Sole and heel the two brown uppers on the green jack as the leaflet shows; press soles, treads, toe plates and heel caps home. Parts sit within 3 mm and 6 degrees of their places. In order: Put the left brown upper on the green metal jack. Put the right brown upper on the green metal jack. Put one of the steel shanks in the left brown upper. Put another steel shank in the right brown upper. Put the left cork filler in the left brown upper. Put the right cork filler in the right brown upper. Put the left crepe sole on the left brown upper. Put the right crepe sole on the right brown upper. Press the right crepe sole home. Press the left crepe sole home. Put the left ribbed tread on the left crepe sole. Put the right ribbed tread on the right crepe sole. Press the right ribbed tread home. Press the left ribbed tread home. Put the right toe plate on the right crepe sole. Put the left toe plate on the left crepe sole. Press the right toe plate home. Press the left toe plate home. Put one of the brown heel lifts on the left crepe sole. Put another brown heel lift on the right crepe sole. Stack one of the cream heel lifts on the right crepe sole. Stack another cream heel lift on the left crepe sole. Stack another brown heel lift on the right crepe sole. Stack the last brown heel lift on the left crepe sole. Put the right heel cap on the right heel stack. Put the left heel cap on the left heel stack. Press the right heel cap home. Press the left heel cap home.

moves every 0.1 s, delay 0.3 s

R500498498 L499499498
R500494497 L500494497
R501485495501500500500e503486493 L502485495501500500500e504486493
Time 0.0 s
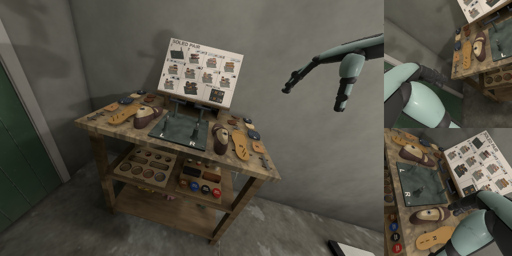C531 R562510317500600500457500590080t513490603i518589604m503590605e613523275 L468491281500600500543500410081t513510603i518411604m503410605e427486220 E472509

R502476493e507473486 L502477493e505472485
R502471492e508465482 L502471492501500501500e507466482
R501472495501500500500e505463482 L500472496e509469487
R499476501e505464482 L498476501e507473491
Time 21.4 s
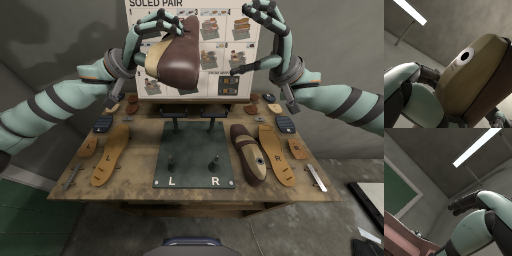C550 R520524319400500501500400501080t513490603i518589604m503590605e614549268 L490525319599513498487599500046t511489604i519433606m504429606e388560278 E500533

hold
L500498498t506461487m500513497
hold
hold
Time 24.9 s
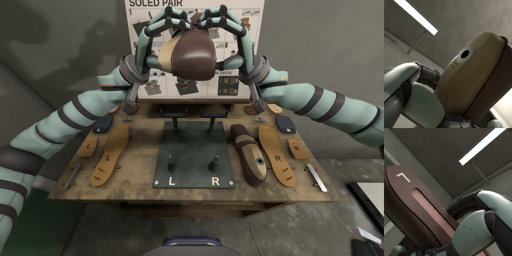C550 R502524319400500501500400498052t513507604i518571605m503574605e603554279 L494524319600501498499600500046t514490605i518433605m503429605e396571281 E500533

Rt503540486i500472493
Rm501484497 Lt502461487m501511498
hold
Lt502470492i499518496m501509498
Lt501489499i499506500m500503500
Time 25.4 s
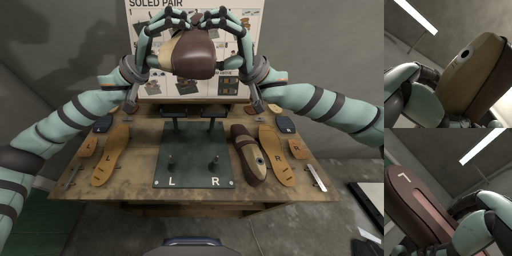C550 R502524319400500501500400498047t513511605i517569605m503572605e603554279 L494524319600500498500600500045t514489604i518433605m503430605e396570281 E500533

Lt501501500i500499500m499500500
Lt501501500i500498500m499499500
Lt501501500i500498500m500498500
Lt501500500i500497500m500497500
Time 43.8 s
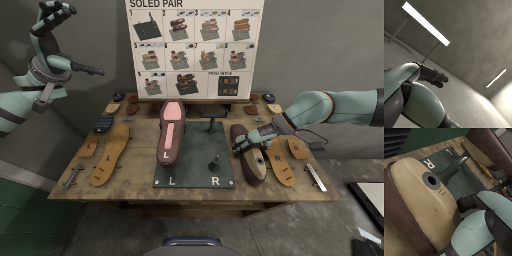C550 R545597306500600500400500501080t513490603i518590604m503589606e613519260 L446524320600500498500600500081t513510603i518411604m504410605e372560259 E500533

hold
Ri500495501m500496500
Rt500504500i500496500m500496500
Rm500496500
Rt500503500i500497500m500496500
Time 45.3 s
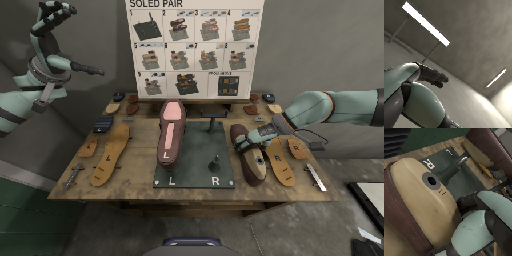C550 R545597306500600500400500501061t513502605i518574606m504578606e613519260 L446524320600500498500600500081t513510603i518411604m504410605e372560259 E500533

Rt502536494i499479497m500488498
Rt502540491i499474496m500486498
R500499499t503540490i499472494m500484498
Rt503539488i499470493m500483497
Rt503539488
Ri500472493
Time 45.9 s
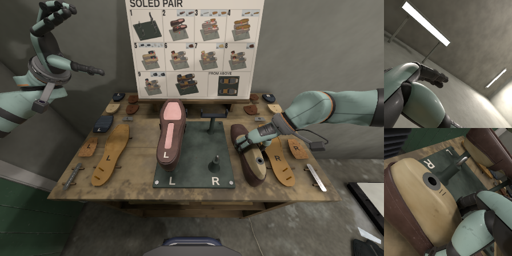C550 R545597306500600500400500501052t513508605i518571605m503575605e613519261 L446524320600500498500600500081t513510603i518411604m504410605e372560259 E500533

hold
hold
hold
R500490499 L510499498500500503500
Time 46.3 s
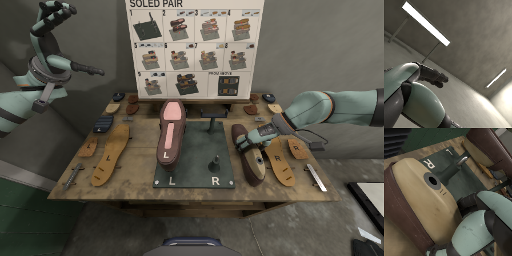C550 R545597306500600500400500501047t513510605i517569605m503572605e613519261 L446524320600500498500600500081t513510603i518411604m504410605e372560259 E500533

R501480499 L521500498500500506500
R501470499 L532500498501500510500
R500463500 L542500498501500513500
R500455501 L547500498500499509500
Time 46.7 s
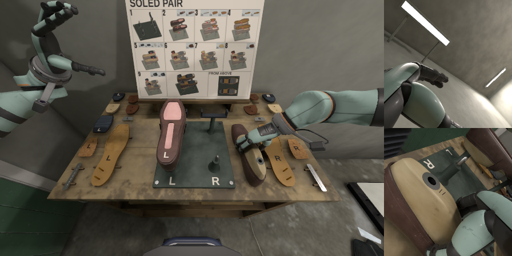C550 R545596306500600500400500501047t513510605i518568605m503572605e613518260 L448524320600502498498600500081t513510603i518411604m504410605e372559259 E500533

R499449502 L546499498500499502500
R498447504500500502500 L536497498500500494500
R497449505499501506500 L524496498500500488500
R493457506500500511500e498496499 L515496499500499489500
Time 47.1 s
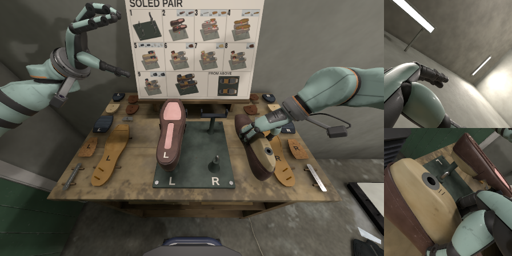C550 R545581306500600500400500501047t513510605i518568605m503572605e614515255 L465526320599516498484599500081t513510603i518411604m504410605e376557266 E500533

R490466507500500515500e499500502 L509497499500499492500
R490472508500500517500e500504504 L504498498
R490474508500500518500e500505505 L501498498500500498500
R489475507501500519500e500506506
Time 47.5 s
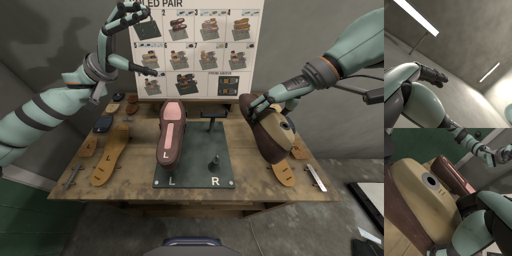C550 R543560309491600500400491501047t513510605i518568605m503572605e613511252 L477524319600504499496600500081t513510603i518411604m504410605e384566273 E500533

R489476507501500518500
R490477508500501518500
R489477508500500518500
R489476507500500518500
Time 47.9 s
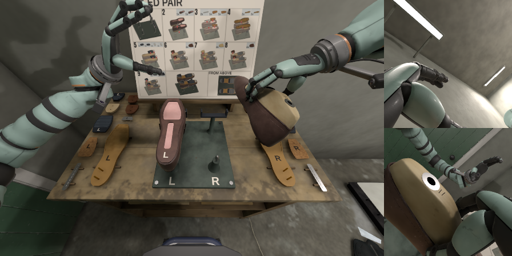C550 R538549312465594500406465501047t513510605i518568605m503571605e614513253 L478524319600500499500600500081t513510603i518411604m504410605e385569274 E500533

R488477506500500518500
R487480505500500518500
R485483503500500518500
R483488501501500518500
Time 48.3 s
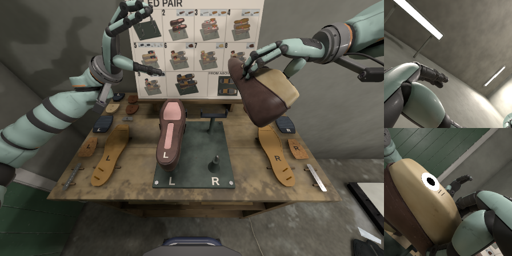C550 R533539317441581500419441501047t513509605i518568605m503571605e614516256 L478524319600500499500600500081t513510603i518411604m504410605e385569274 E500533

R481491499501500518500
R480492498500500518500
R480492498500500518500t504540487i499475493m501488498
R480492498500500518500e493513516
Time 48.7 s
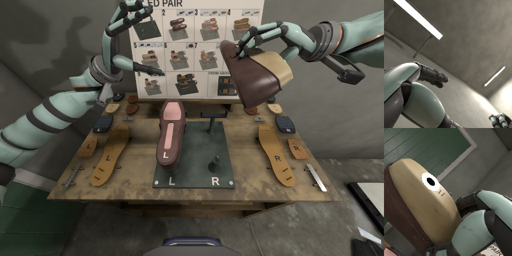C550 R525532319422562501438421500047t513509605i518567605m503570605e613520260 L478524319600500499500600500081t513510603i518411604m504410605e385569274 E500533

R481492498500500518500
R480492498500500518500
R480493499500500518500
R481493499500501517500
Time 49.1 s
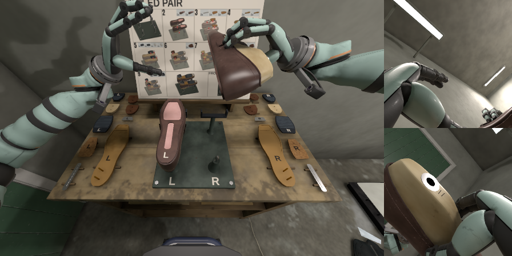C550 R516529319408539501461408500047t513508605i518567605m504570605e612526265 L478524319600500499500600500081t513510603i518411604m504410605e385569274 E500533

R484493498500501515500
R488494498500500512500
R492496498500500508500
R496497498500500504500
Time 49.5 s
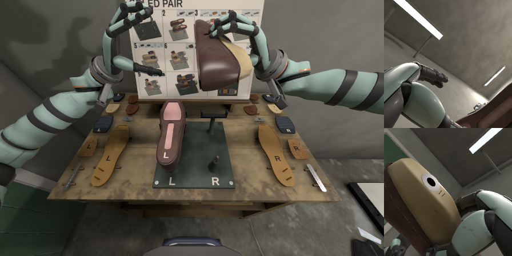C550 R507526319401513501487401500047t513508605i519567605m504570605e608535273 L478524319600500499500600500081t513510603i518411604m504410605e385569274 E500533

hold
hold
hold
hold
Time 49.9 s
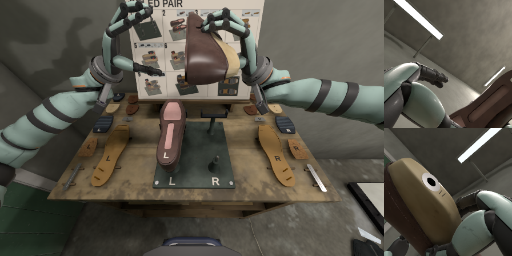C550 R503524319400500501500400500047t513508605i519566605m504570605e605540277 L478524319600500499500600500081t513510603i518411604m504410605e385569273 E500533

hold
R499498498 L500499498
R498497497
hold
Rt505541487i498476494m499489498
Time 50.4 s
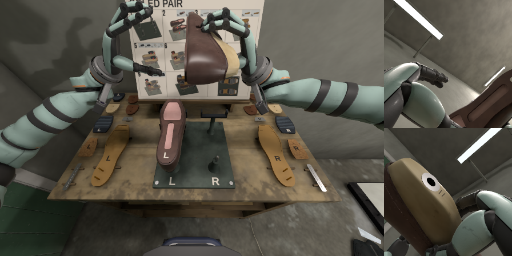C550 R503524319400500501500400500047t513508605i519566605m504570605e605540277 L478524319600500499500600500081t513510603i518411604m504410605e385569274 E500533

L500498498
hold
hold
hold
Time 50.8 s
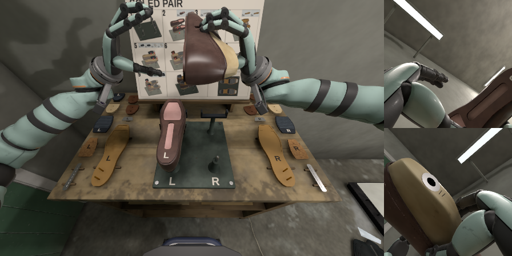C550 R503524319400500501500400500047t513508605i518567605m504570605e604540278 L478524319600500499500600500081t513510603i518411604m504410605e385569273 E500533

hold
L508498498500500501500
L516499498
L522499497500499501500
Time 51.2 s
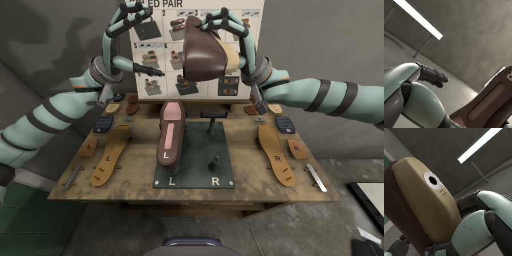C550 R503524319400500501500400500047t515508605i517567605m503569605e604540278 L478524319600500499500600500081t513510603i518411604m504410605e385569273 E500533

L525499497
Rt502541487 L523499498501499501500
L521499498
L518498498
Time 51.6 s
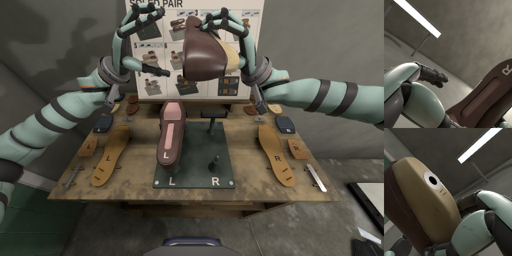C550 R503524319400500501500400500047t515508605i517567605m503569605e604540278 L484524319600501499499600500081t513510603i518411604m504410605e388570276 E500533

L514499498
L508498498
Rt501541487
hold
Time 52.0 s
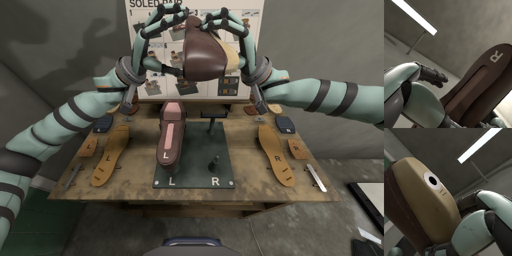C550 R503524319400500501500400500047t514508605i517567605m503569605e604540277 L493525319600502500498600500081t513510603i518411604m504410605e394571281 E500533

hold
hold
hold
hold
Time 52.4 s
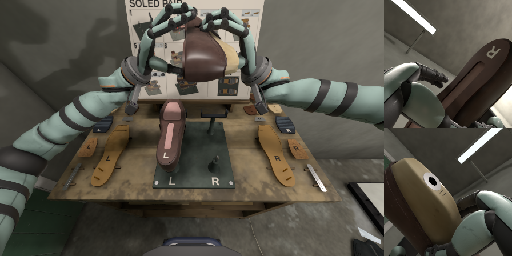C550 R503524319400500501500400500047t513508605i517567605m503570605e604540277 L496525319600502500498600500081t513510603i518411604m504410605e396571281 E500533

L499498499
hold
hold
hold
hold
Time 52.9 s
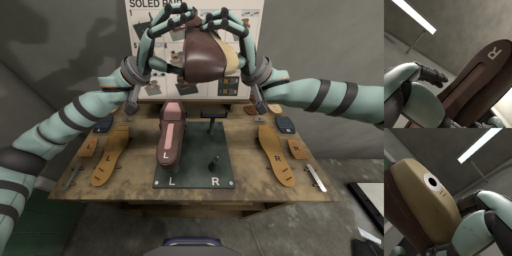C550 R503524319400500501500400500047t513508605i517567605m503570605e604540277 L495525319600502500498600500081t513510603i518411604m504410605e396571281 E500533

Lt500490502i500505501m500505500
hold
Li500505501m500505500
Lt499495500i500505500m500505500
Lt499497500m500505500
Lt500497500i500504500m500505500
Lt500496500i500504500m500505500
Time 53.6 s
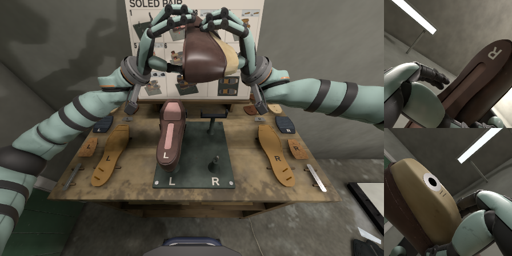C550 R503524319400500501500400500047t513508605i517567605m503570605e604540277 L495525319600502500498600500074t513502605i518416606m504415605e396571281 E500533

Li500504500m500505500
Lt500497500i500504500m500505500
Lt500496500i500504500m500505500
Li500504500m500505500
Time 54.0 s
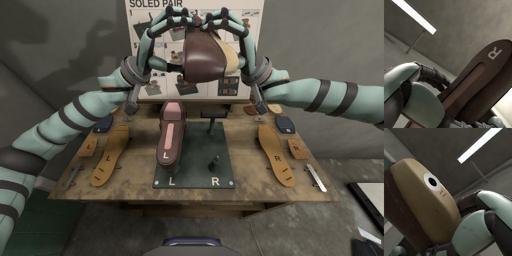C550 R503524319400500501500400500047t513508605i517567605m503570605e604540277 L495525319600502500498600500064t513498605i518422606m504421605e396571281 E500533

Lt500497500i500504500m500505500
Lt500497500i500504500m499500500
L500499498t500501500i500504500
Li500504500m500499500
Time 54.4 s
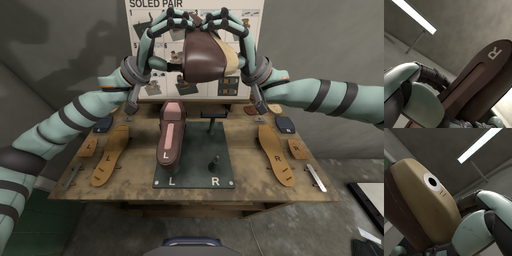C550 R503524319400500501500400500047t513508605i517567605m503570605e604540277 L495525319600502500498600500054t513494605i518427606m504427605e396571281 E500533

Lt500494500i500504500m500503500
Lt501477497i499514498m500509499
Lt503463490i499523495m500514497
Lt503461488i499526494m500515497
Rt502540488 Lt504460487i499528493m500517497
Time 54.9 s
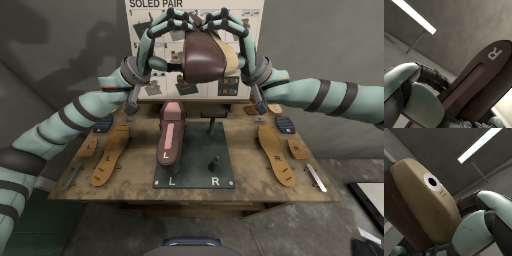C550 R503524319400500501500400500047t512508605i517567605m503570605e604540277 L495525319600502500498600500051t513492605i518430606m503427605e396571281 E500533

Li499529492m500518496
R500498498 Li500529492
Lt504461486m501517496
R500498498t501521497i501488498m501495499
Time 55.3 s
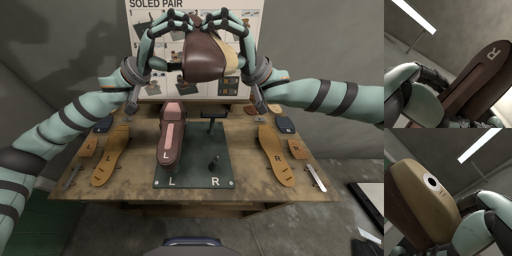C550 R503524319400500501500400500046t512509605i517566605m503569605e604540277 L495525319600502500498600500046t513489605i517432605m503429605e396571281 E500533

Rt501500500i499500500m500499500
Rt501499500i500501500m500501500
Rt501499500i499502500m500502500
Rt500501500i500503500m500503500 Lt504459486i498526493
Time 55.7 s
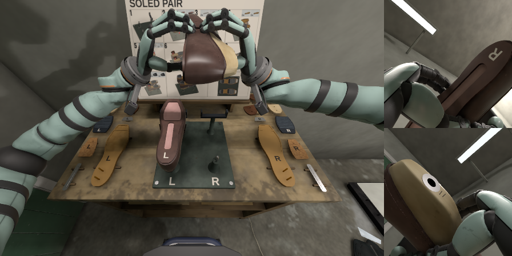C550 R503524319400500501500400500047t511508605i517566605m503569605e605540277 L495525319600502500498600500045t513489605i519433605m504430605e396571281 E500533

Rt501500500i500503500m500504500
Rt501495499i500508500m500508500
Rt501490499i501513500m500513500
Rt501485498i501517499m500516500
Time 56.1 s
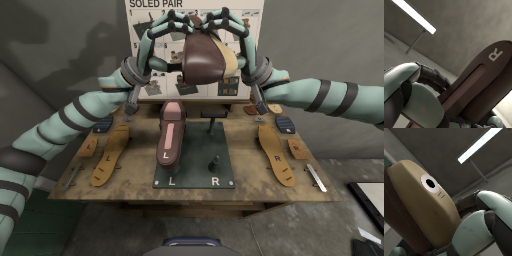C550 R503524319400500501500400500053t512504604i516568605m503571605e605540277 L495525319600502500498600500047t513491605i518433605m504430605e396571281 E500533

Ri501514499 Lm500514497
Rt500494500
hold
hold
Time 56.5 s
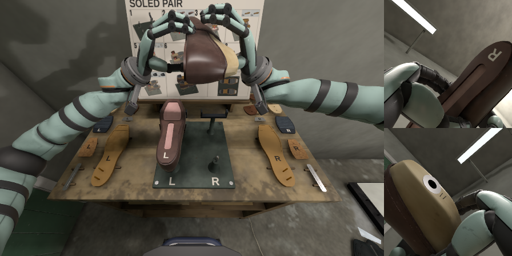C550 R503524319400500501500400500080t513492603i517584605m503586605e604540277 L495525319600502500498600500047t513491605i517434605m503431605e396571281 E500533

hold
hold
hold
hold
hold
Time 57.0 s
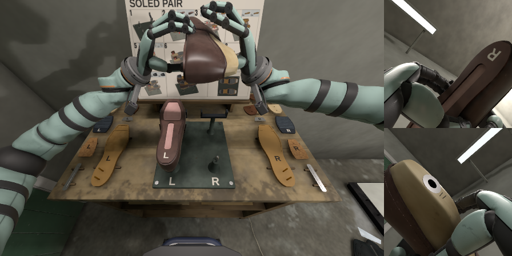C550 R503524319400500501500400500080t513489603i517589604m503590605e604540277 L495525319600502500498600500047t513491605i517434605m503431605e396571281 E500533

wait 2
R504498499
R511498499
R521499498 Lt502458486
R530499497
R536498497501500499500e516493482
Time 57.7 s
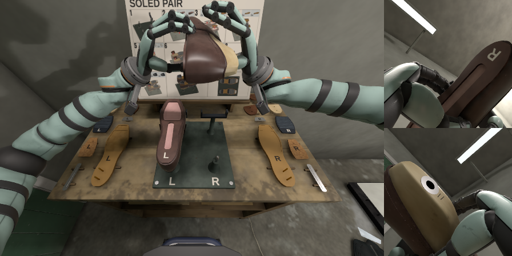C550 R504524319400500501500400500080t512489603i517589604m503590605e605540277 L495525319600502500498600500047t513491605i517434605m503431605e396571281 E500533

R539499497500500497500e516491480
R536501496500500492500e515488478 L501498498500500501500
R531503494500500487500 L502500497500500504500
R526503492500499485500 L504502495500500509500
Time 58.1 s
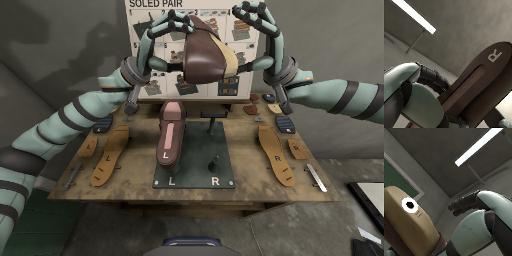C550 R518524318400501502499400500080t512489603i517589604m503590605e611538270 L495525319600502500498600500047t511492605i517434605m503430605e396571281 E500533

R523504492500499484500 L506506494500500513500
R522504492500500483500 L507507494500501515500
R522505493500500483500 L508509494500501517500
R522504493500499483500 L509509494501500518500
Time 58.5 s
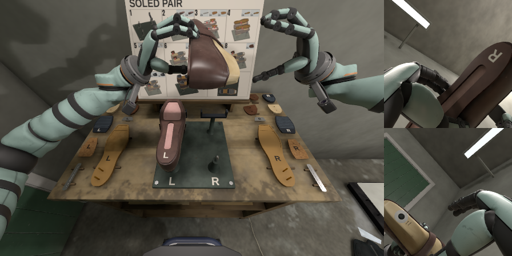C550 R532527316402520501480402501080t512489603i517589604m503590605e618532259 L497527318599512500488599500047t511492605i517434605m503430605e394567281 E500533

R522504492500500484500 L509509493500500518500
R521504492500500484500 L508509493500500518500
R521504492501500483500 L508508493501500518500
R519505491500500483500 L509508493501500518500t505457485m501515496
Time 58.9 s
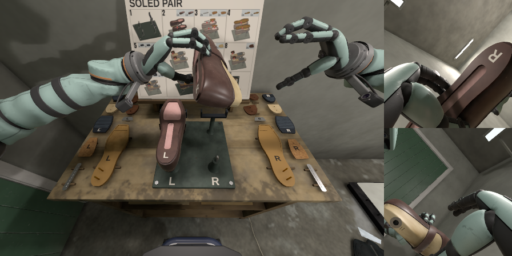C550 R542531313410545501455410501080t512489603i517589604m503590605e621528250 L501533316593537499463593501047t511492604i517434605m503430605e391552282 E500533

R517507490500500483500 L509509494500500518500
R515508489500499483500 L510509494500500518500
R513509487500499483500 L510508493500500518500
R512509487500500483500 L510508493500500518500
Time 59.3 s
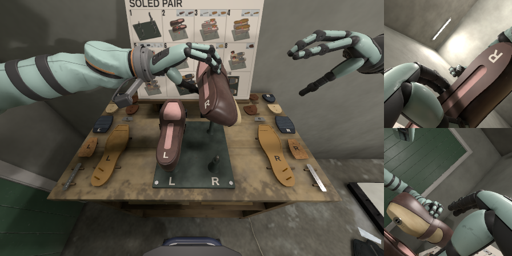C550 R552534310424565501435424501080t512489603i517589604m503590605e623526244 L505539313579561499439579501047t511491604i517434605m503430605e392535281 E500533

R512510487500500484500 L509508493501500518500
R512510487500500484500 L509509493501500518500
R511510487500500483500 L509509494500500518500
R511510487500500483500 L508510495500500518500
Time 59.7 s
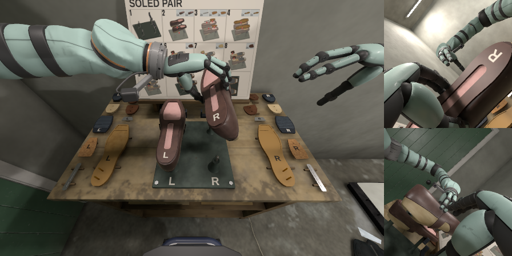C550 R558540305443582501418443501080t512489603i517589604m503590605e624525239 L509545311559581499419559501046t511491604i517434605m503430605e399518280 E500533

R511510487500500483500 L507511495501500518500
R511510487500500483500 L506512495501500518500
R511510487500499483500 L505513496500500518500
R511509488499499484500 L504512497501500518500
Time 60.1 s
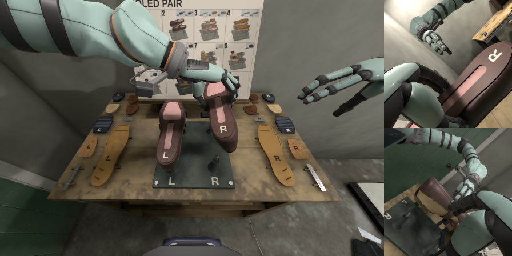C550 R565546300465594501406465502080t512489603i517589604m503590605e625524235 L512551309535594499406535501046t511491604i517434605m503430605e411503279 E500533

R509509489499500486500 L503511498501500516500
R507507491500500489500 L501512498500500512500
R504504493500500491500 L500513498500500506500
R502502495500500494500 L499510499
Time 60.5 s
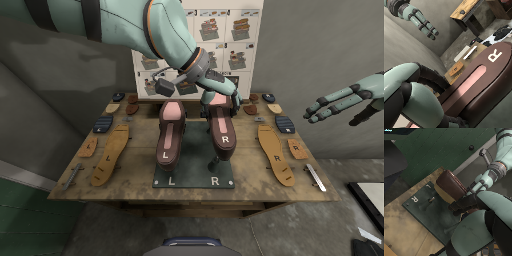C550 R571551295489599500401489501080t512489603i517589604m503590605e625524232 L514558308508600500400508502046t511491604i517434605m503430605e426494276 E500533

hold
hold
hold
L499497498
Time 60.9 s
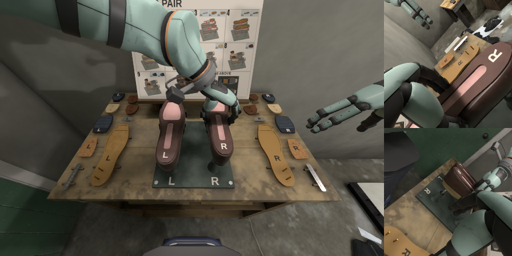C550 R573554293500600500400500502080t512489603i517589604m503590605e625524230 L514564308500600499400500501046t511491604i517434605m503430605e433492276 E500533

hold
R498498499
L498496499
R498498499
R498498499 Lt506458486
